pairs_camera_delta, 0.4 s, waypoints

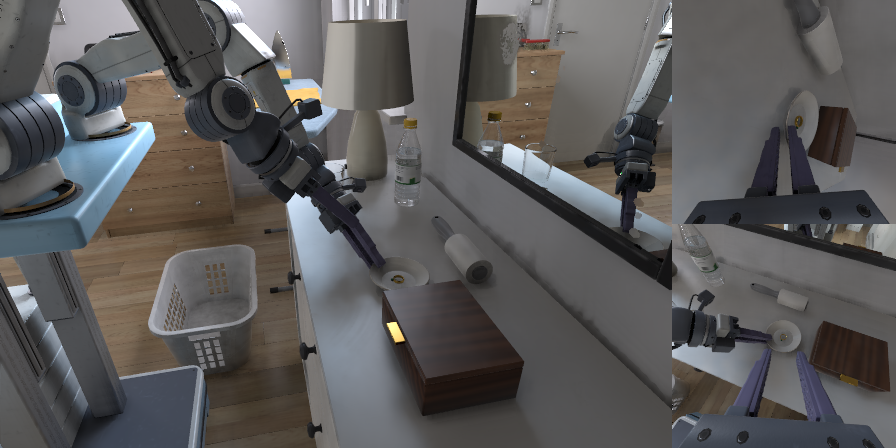R 11 -15 655, 62 50 61, 46 40 -79, 36. L 76 74 804, 57 81 -16, 45 -47 -76, 11. Camera 466, -3 -88 -47

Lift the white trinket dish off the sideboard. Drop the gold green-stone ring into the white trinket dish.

R: position x=-1 y=+1 z=+1 rotation rx=+0.1 ry=+0.0 rz=-0.2 | L: position x=+0 y=+0 z=+0 rotation rx=-0.1 ry=+0.1 rz=-0.1 grip=+15
